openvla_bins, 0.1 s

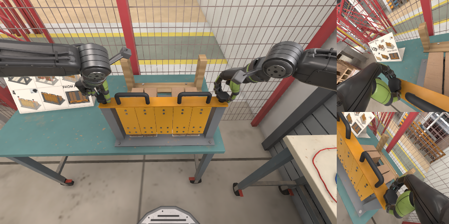R 207 -62 552, 1 64 77, -44 -69 58, 39, tips 15 22 124, 24 75 125, 6 75 125, -10 40 64, -21 39 57. L -242 -56 548, 0 63 77, 76 51 -41, 38, tips 18 -22 124, 23 -75 125, 5 -75 125, -10 -40 63, -21 -39 57. Base. Head 0 50. Camera 683, 0 -64 -77

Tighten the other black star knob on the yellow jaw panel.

128 128 128 129 149 152 63 128 129 128 128 126 127 128 126 127 128 128 127 128 129 126 128 128 128 128 148 153 60 128 128 128 128 128 128 128 128 128 128 128 127 128 128 127 128 128 128 128 128
